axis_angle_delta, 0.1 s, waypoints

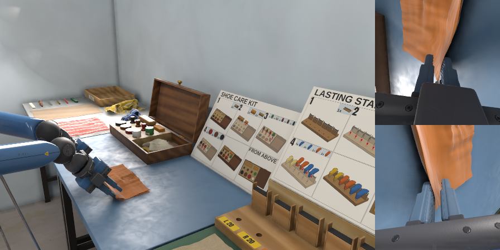R 403 -164 25, 64 0 -77, 77 1 64, 15. L 401 24 25, 64 0 -77, -77 0 -64, 15. Base. Camera 105 -1068 548, 51 80 -31, 84 -54 0

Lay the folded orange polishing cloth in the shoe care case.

right position: -1.3 0.0 0.2; rotation: 0.23 0.97 0.03 0.8
left position: -1.3 0.0 0.2; rotation: -0.30 -0.95 0.03 0.4
base: 0.0 0.1 0.0
